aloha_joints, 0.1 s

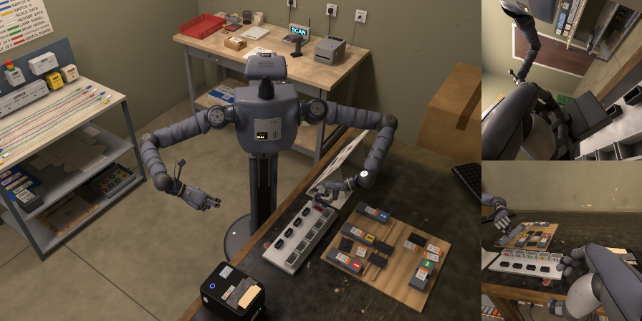R joints 42 75 -38 102 132 -68 -18, 440 -262 1141, -36 55 -75, 73 67 15, 45, tips 15 17 124, 24 77 125, 6 77 125, -10 40 66, -22 39 60. L joints 50 79 -71 113 147 -54 -129, 393 204 1033, 34 -55 -76, 50 79 -34, 3, tips 18 -33 107, 18 -58 109, 6 -45 63, -10 -43 56, -22 -41 51. Torso joints 790. Base. Camera 1597 -163 2362, -75 2 -66, 6 100 -4
[0.873, 1.379, -1.239, 1.981, 2.559, -0.934, -2.251, 0.03, 0.018, -0.033, 0.107, 0.018, -0.058, 0.109, 0.006, -0.045, 0.063, -0.010, -0.043, 0.056, -0.022, -0.041, 0.051, 0.732, 1.304, -0.662, 1.780, 2.308, -1.178, -0.311, 0.47, 0.015, 0.017, 0.124, 0.024, 0.077, 0.125, 0.006, 0.077, 0.125, -0.010, 0.040, 0.066, -0.022, 0.039, 0.060, 0.790, 0.000, 0.000, 0.000]

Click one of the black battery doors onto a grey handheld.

[0.897, 1.250, -1.205, 1.956, 2.498, -1.044, -2.353, 0.00, 0.019, -0.050, 0.097, 0.022, -0.041, 0.097, 0.006, -0.045, 0.064, -0.010, -0.043, 0.057, -0.021, -0.041, 0.052, 0.758, 1.091, -0.664, 1.778, 2.286, -1.206, -0.413, 0.48, 0.015, 0.016, 0.124, 0.024, 0.077, 0.125, 0.006, 0.077, 0.125, -0.010, 0.040, 0.067, -0.021, 0.039, 0.060, 0.790, 0.000, 0.000, 0.000]
